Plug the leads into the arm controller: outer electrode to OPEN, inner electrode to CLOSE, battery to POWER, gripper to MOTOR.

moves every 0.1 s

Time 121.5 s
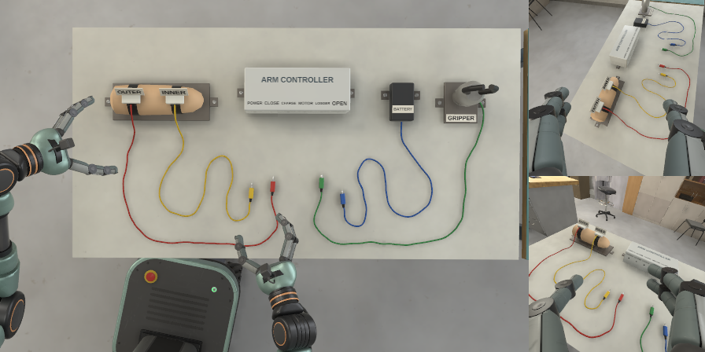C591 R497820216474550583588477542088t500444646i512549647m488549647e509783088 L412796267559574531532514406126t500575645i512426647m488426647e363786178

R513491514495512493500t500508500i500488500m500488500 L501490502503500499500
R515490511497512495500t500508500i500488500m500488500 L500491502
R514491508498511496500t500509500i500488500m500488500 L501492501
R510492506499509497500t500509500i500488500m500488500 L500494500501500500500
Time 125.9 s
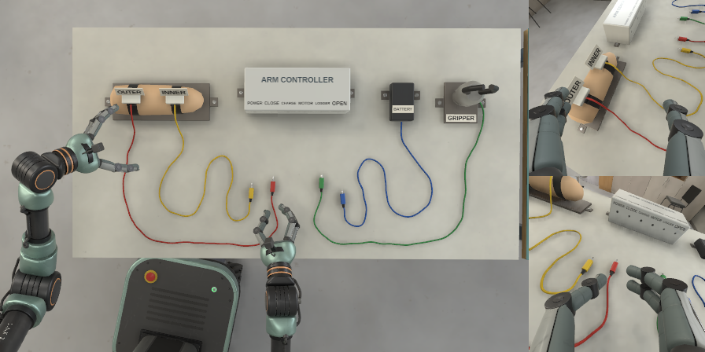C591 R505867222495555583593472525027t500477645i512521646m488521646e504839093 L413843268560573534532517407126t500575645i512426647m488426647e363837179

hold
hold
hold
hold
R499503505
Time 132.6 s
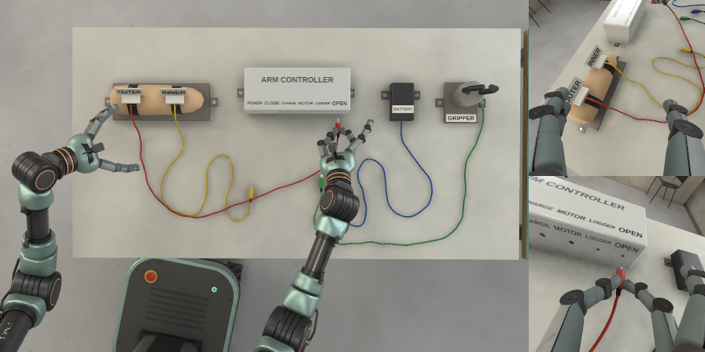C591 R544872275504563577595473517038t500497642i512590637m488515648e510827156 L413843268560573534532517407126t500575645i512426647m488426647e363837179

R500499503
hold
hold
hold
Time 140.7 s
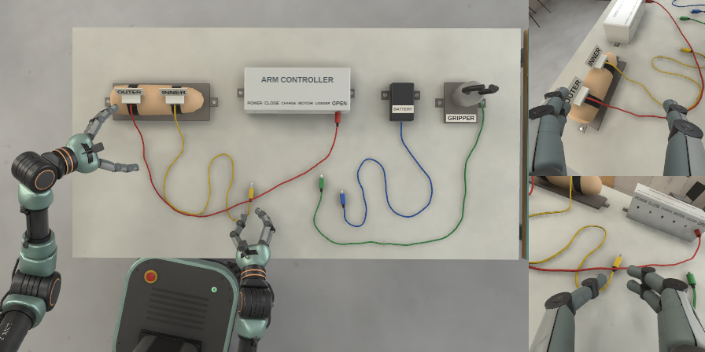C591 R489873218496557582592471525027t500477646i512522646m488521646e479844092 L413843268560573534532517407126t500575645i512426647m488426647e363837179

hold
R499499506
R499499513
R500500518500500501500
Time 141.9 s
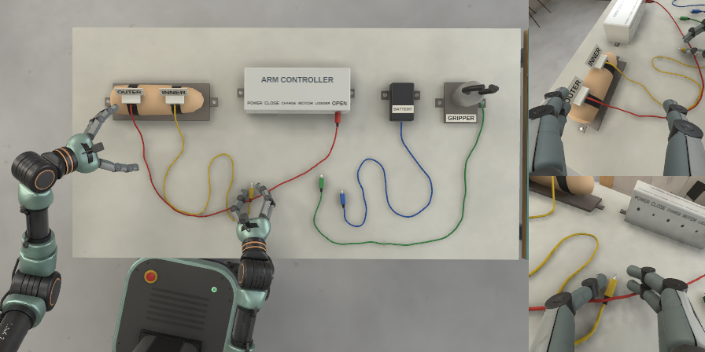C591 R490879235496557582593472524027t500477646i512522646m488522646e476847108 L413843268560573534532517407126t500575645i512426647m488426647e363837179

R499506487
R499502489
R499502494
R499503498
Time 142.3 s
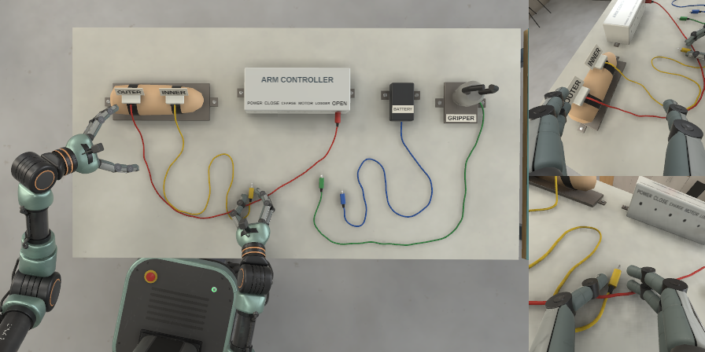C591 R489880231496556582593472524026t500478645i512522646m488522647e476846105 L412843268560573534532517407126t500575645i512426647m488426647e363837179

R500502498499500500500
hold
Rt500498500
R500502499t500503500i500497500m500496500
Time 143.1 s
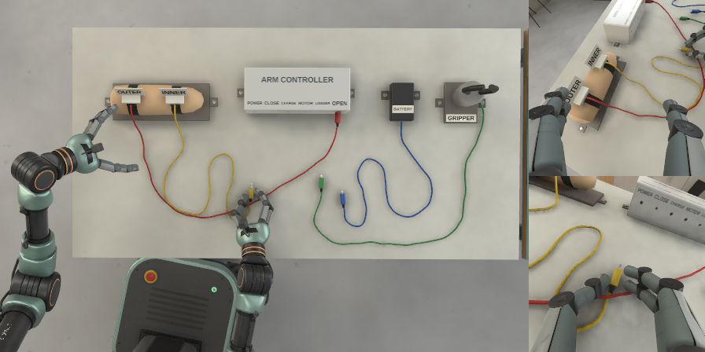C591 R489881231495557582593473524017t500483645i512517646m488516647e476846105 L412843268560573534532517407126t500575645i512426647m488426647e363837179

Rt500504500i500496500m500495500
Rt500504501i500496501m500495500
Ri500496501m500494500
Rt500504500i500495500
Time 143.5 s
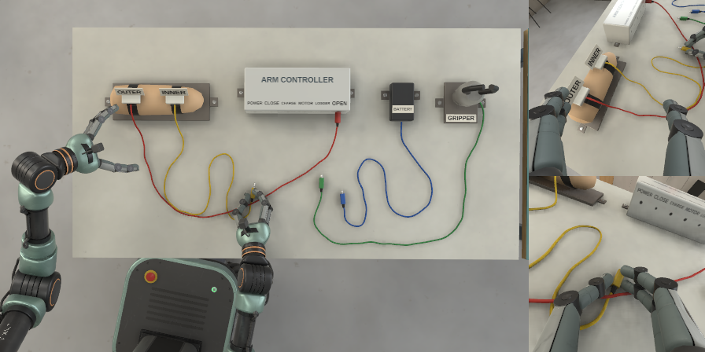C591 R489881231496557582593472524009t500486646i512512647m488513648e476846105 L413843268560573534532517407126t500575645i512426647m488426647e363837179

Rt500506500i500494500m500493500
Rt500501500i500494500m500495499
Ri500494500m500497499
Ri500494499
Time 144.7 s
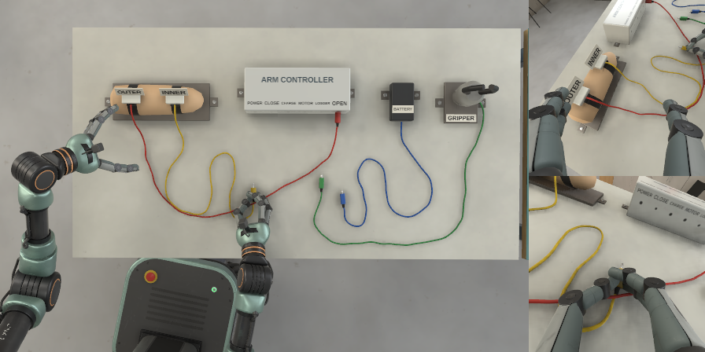C591 R489881231496557582593472524000t500495643i512497643m488513648e476846105 L413843268560573534532517407126t500575645i512426647m488426647e363837179

hold
hold
Ri500514503
Ri500513502
Ri500521506
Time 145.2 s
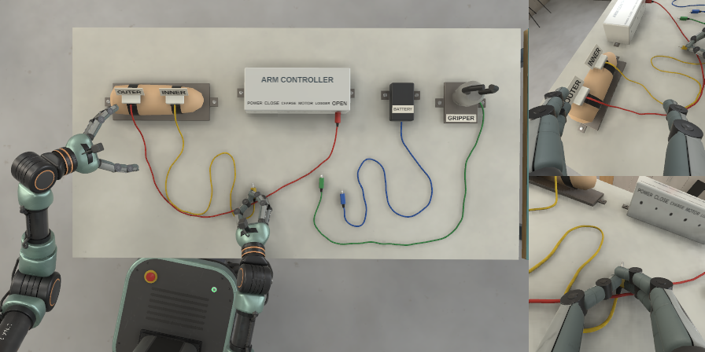C591 R489881231496557582593472524000t500498641i512507645m488516649e476846105 L412843268560573534532517407126t500575645i512426647m488426647e363837179

Rt500523484i500525507m500465481
Rt500521485i500525506
Ri500525504m500463480
Rt500520486i500526501
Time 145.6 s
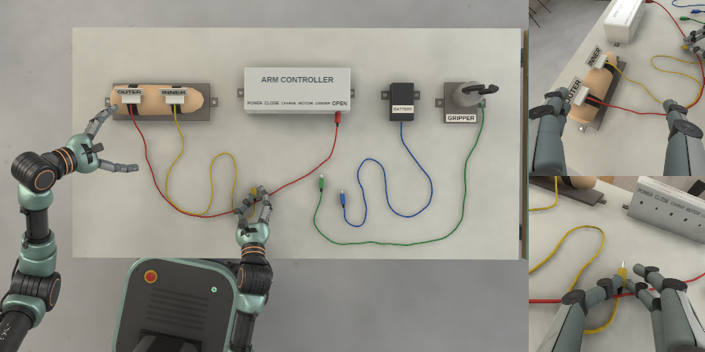C591 R489881231496557582593472524009t500499641i512534651m488516649e476846105 L412843268560573534532517407126t500575645i512426647m488426647e363837179

Ri500526499
Ri500526497
Ri500526494
Ri500526492
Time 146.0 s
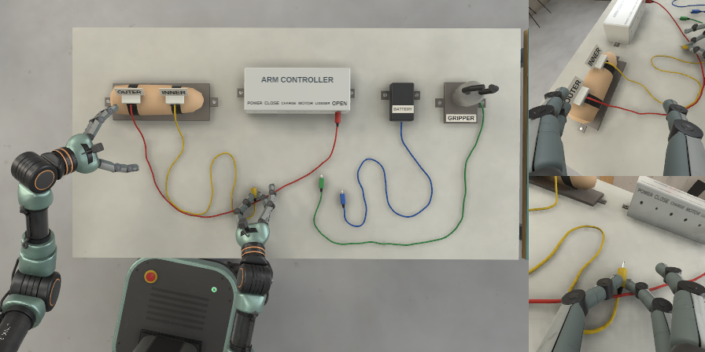C591 R489881231496557582593472524025t500499641i512566648m488516649e476846105 L412843268560573534532517407126t500575645i512426647m488426647e363837179

Ri500525490
hold
R501495500
R501488502
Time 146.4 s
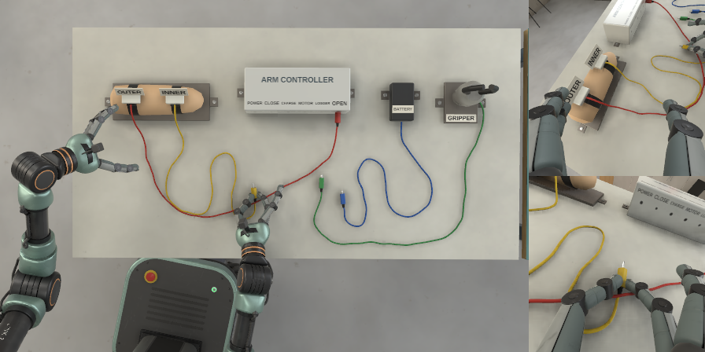C591 R489880231496557582593472524035t500499641i512586640m488516649e476846105 L413843268560573534532517407126t500575645i512426647m488426647e363837179

R502480513499501500500
R503476524497502500500
R506479538493503500500
R509483549490505500500
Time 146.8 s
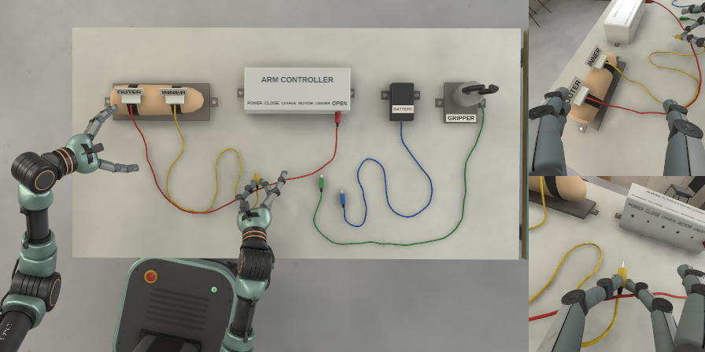C591 R491872243498563578594474523035t500499641i512587639m488517649e476847117 L412843268560573534532517407126t500575645i512426647m488426647e363837179

R512489554488506499500
R514494553488506499500
R515498547490505499500
R515499542493504500500
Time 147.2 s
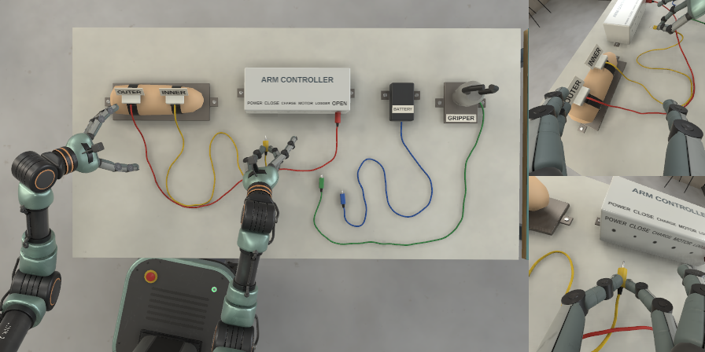C591 R497871265504574567595476520035t500499641i512587639m488517649e479841145 L413843268560573534532517407126t500575645i512426647m488426647e363837179

R512502532496502500500
R509502526
R505502517
R502500512
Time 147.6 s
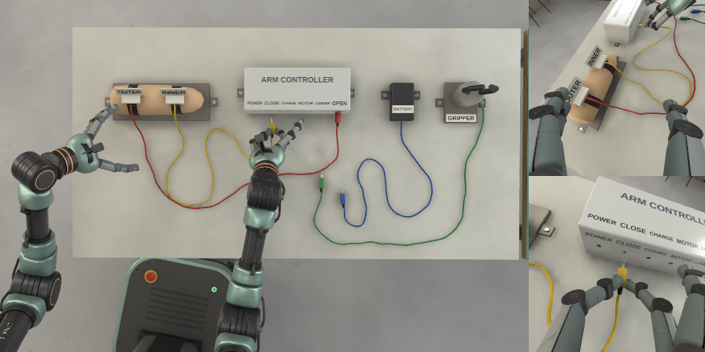C591 R501872275505576565595477519035t500499641i512587639m488517649e482835158 L413843268560573534532517407126t500575645i512426647m488426647e363837179

R500500506
R500500503
R500499501
hold
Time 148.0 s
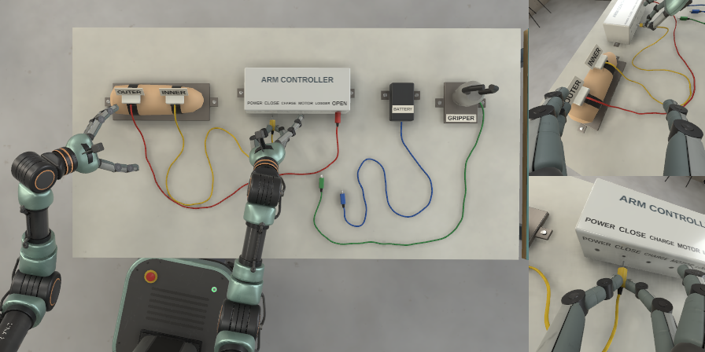C591 R501872276505575565595477519035t500499641i512587639m488517649e483834160 L413843268560573534532517407126t500575645i512426647m488426647e363837179

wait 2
R499499499500500497500
R498499500500501494500
R498499500500501493500
R498499500500501493500
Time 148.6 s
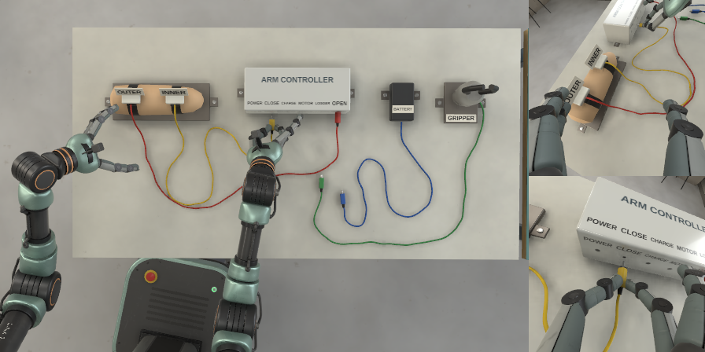C591 R500872277511575565594471519035t500499641i512587639m488517649e480834160 L413843268560573534532517407126t500575645i512426647m488426647e363837179

R498499501500501493500
R498499501500501493500
R500499502500501495500
R500499503
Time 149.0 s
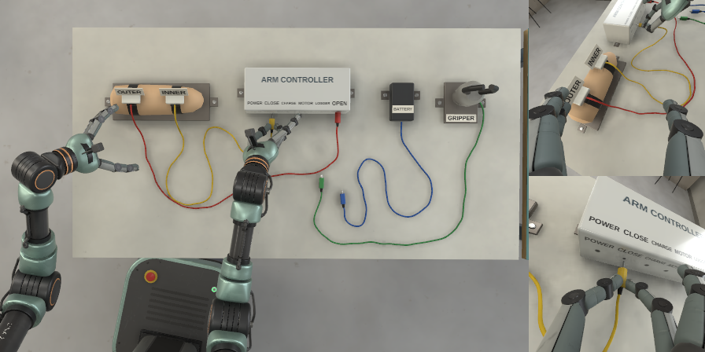C591 R500872277518574565591463518035t500499641i512587639m488517649e477833161 L412843268560573534532517407126t500575645i512426647m488426647e363837179

R500498504
R500498504
R500499505
R501499506
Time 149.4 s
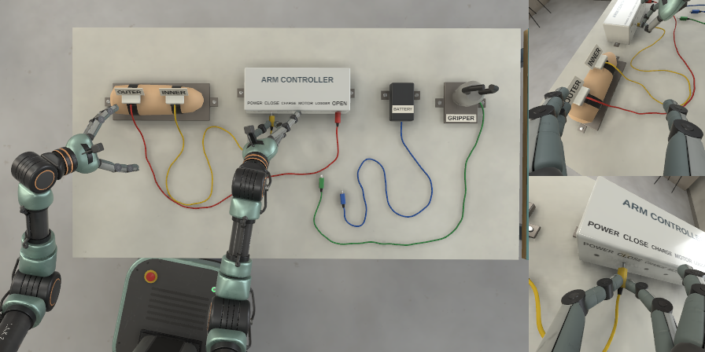C591 R500872279518574565591462517035t500500641i512587639m488517649e477832163 L412843268560573534532517407126t500575645i512426647m488426647e363837179

R501498506
R501498507
R500498507
R500497508
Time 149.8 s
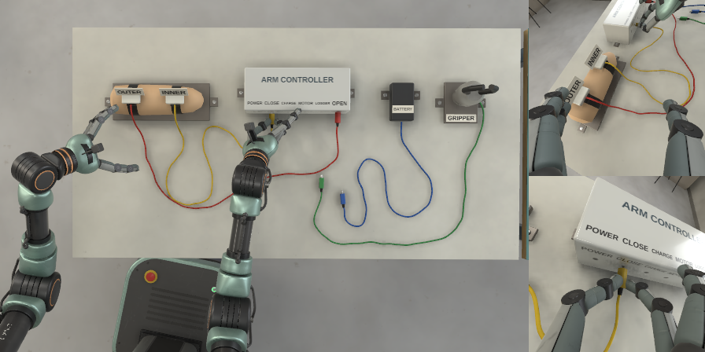C591 R500872281518574564591462517035t500500641i512587639m488517649e477830164 L413843268560573534532517407126t500575645i512426647m488426647e363837179

R501497509
R501497511
R501497510
R500500500500500500500
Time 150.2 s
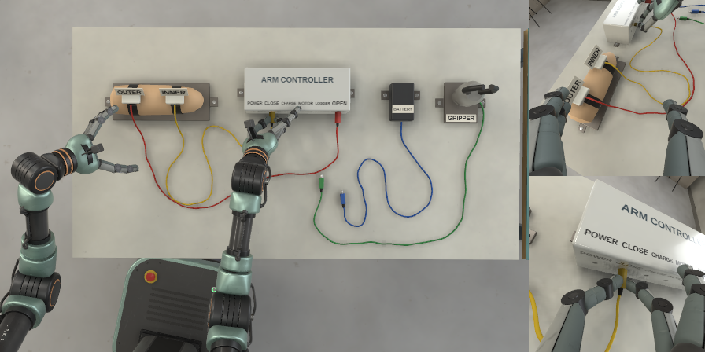C591 R500872282519575564591463517035t500500640i512587639m488517649e478829166 L412843268560573534532517407126t500575645i512426647m488426647e363837179

R501499500501499500500
hold
hold
R500499501
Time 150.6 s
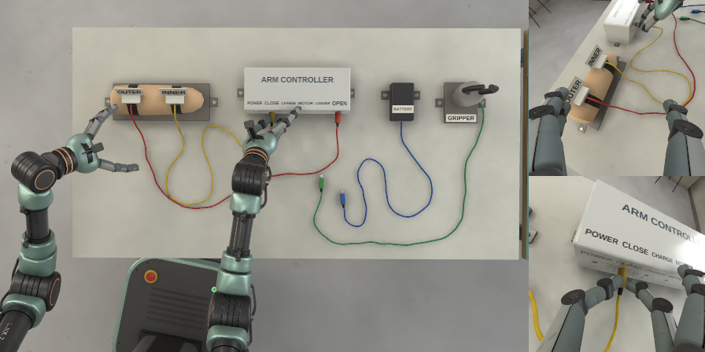C591 R500872282518574564591462518035t500500640i512587639m488517649e478830165 L412843268560573534532517407126t500575645i512426647m488426647e363837179

hold
R500498501
R500498498
R500499496501500500500
hold
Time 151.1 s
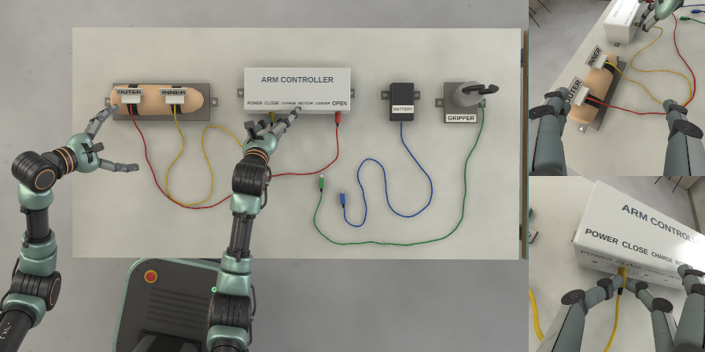C591 R500872282518574565591462518035t500500641i512587639m488517649e477830165 L413843268560573534532517407126t500575645i512426647m488426647e363837179

R500499496
hold
hold
Rt500504498i500513492m500480492
Rt500479505m500510500
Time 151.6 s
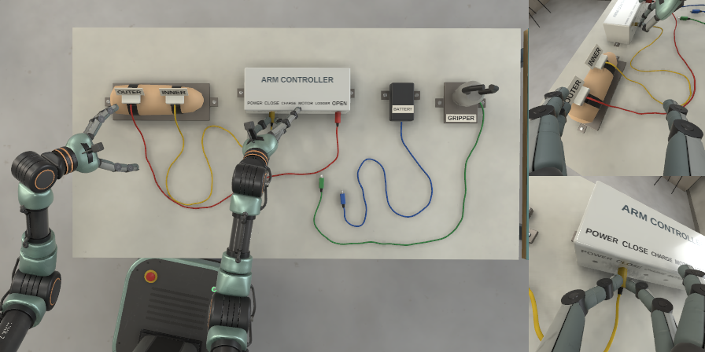C591 R500872281518574565591462518037t500499641i512590638m488517649e477831164 L412843268560573534532517407126t500575645i512426647m488426647e363837179

Rt500475506i500512491m500515500
Rt500474505i500507494
Rt500492502m500507499
Rt500506499m500498498
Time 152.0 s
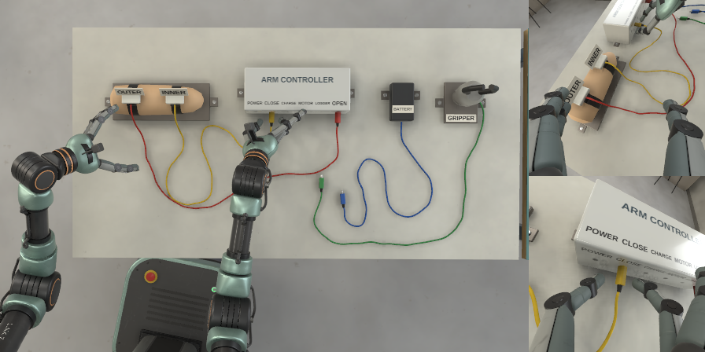C591 R500872281518574565591462517076t500474647i512603629m488530649e477831164 L413843268560573534532517407126t500575645i512426647m488426647e363837179

Rt500511499m500495498
Rt500509499
hold
hold
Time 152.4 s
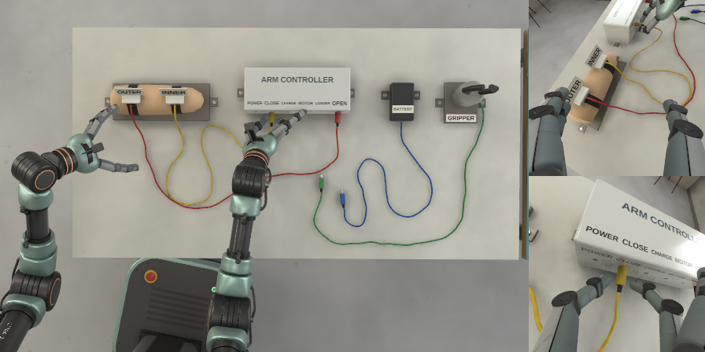C591 R500872281518574565591462518062t500485646i512603628m488525647e477831164 L413843268560573534532517407126t500575645i512426647m488426647e363837179

Rm500499499
hold
R500498498t500492500i500472517m500497500
R501492493i500459519m500497500
R502486486i500464514
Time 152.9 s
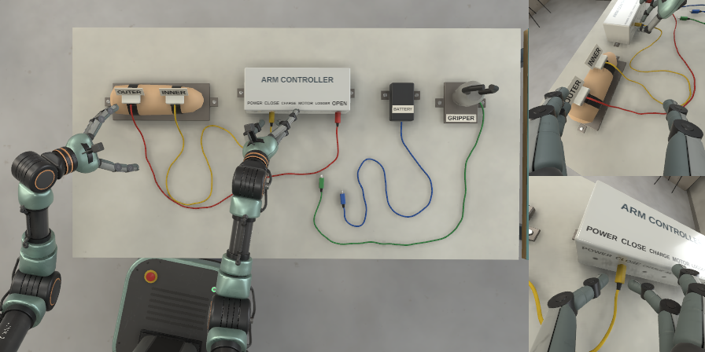C591 R500870279518574565591462517052t500479646i512574645m488522647e477832163 L413843268560573534532517407126t500575645i512426647m488426647e363837179

R508482475i500479505
R515482466501499500500i500486501
R523485458502497502500i500487500
R529489455503495503500i500489500
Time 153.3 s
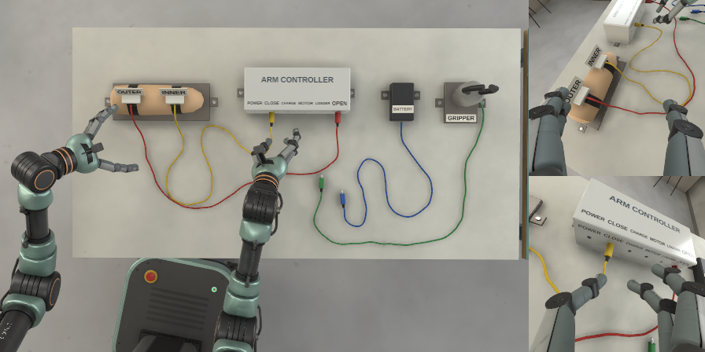C591 R507864265515573567591463519043t500477646i512554647m488522647e481838152 L412843268560573534532517407126t500575645i512426647m488426647e363837179

R534493453504493504500i500488500
R536496454505493504500i500488500
R537498456505492504500i500488500
R536500458505491505500i500488500
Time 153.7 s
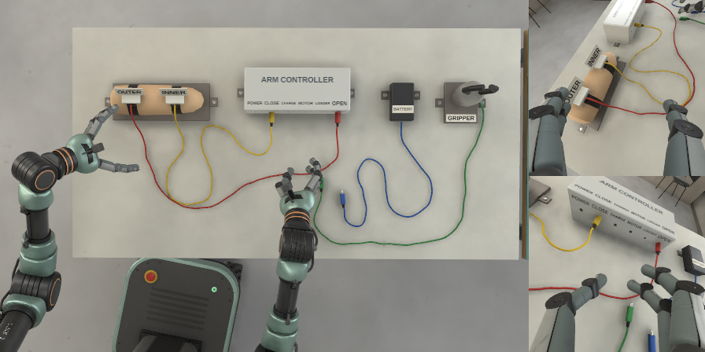C591 R521863247504569572590467527037t500477646i512540647m488522647e502841131 L413843268560573534532517407126t500575645i512426647m488426647e363837179

R538502457505491505500i500488500
R538503457505491505500i500488500
R537504459505492505500i500488500
R537506460505492505500t500504498i500499499m500497499
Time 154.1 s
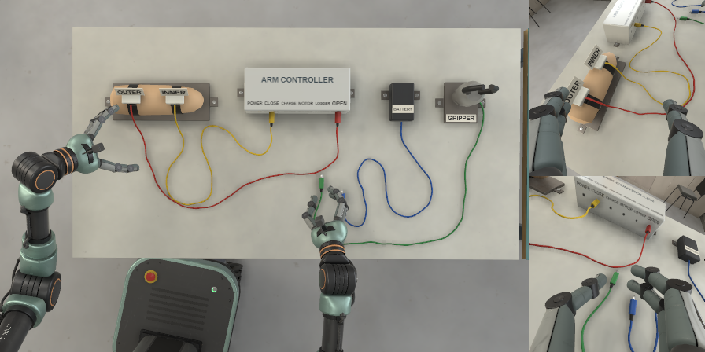C591 R536865230490564577589471535029t500477646i512526647m488522647e529827108 L413843268560573534532517407126t500575645i512426647m488426647e363837179

R534507464504494504500t500500499i500498500m500499500
R532508468504495503500t500499500i500496500m500501500
R527509474503497502500m500501500
R524511479502498502500i500496500m500501500
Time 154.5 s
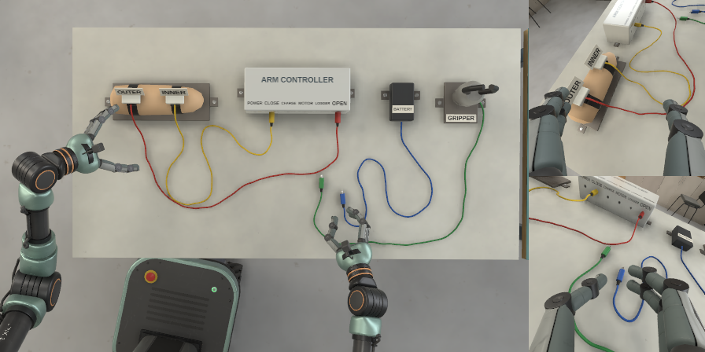C591 R549869217483559579587472540028t500477645i512523647m488521646e541811098 L413843268560573534532517407126t500575645i512426647m488426647e363837179

R516511486
R509511492
R502507497
hold
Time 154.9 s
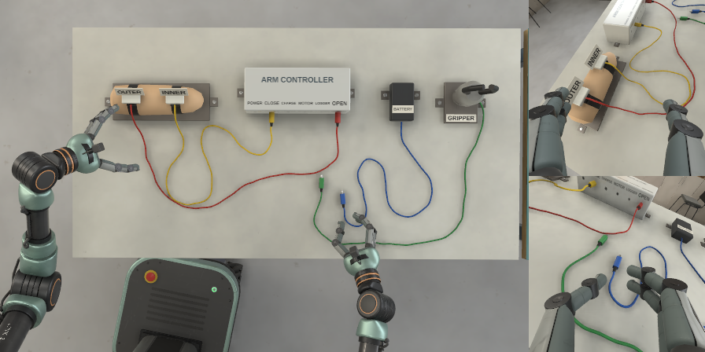C591 R553873215482559579587473540027t500477645i512522647m488521646e541811097 L413843268560573534532517407126t500575645i512426647m488426647e363837179

hold
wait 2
R497500506
R496501514500499499500
R495504522
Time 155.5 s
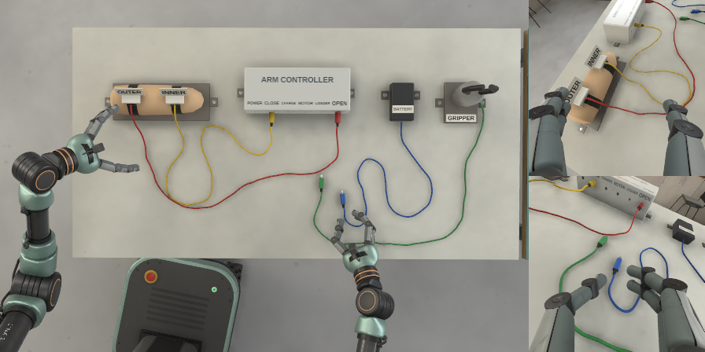C591 R552873217482559579587473541027t500477645i512522647m488521646e539815099 L413843268560573534532517407126t500575645i512426647m488426647e363837179

R495508525500499500500
R495512521500499500500
R496514515
R497512507
